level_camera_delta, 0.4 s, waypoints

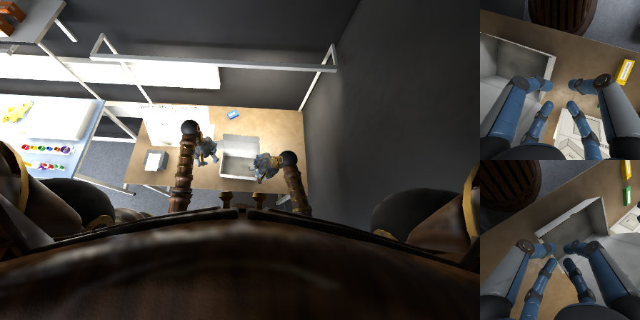R 96 965 322, -40 90 16, -15 -23 96, 27, tips 0 -23 178, 23 1 179, 0 23 178, -23 1 179. L -178 951 382, 15 98 -10, -56 0 -83, 50, tips 0 36 177, 33 0 177, 0 -33 177, -33 0 177. Base. Head 2 69. Camera 1111, 0 93 36, 100 0 0

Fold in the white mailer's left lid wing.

R468502501509479474511t500495500i506500500m500506500r495499500 L435482545494479493494t500495501i496500502m500502502r503500502 B500500500 E499500
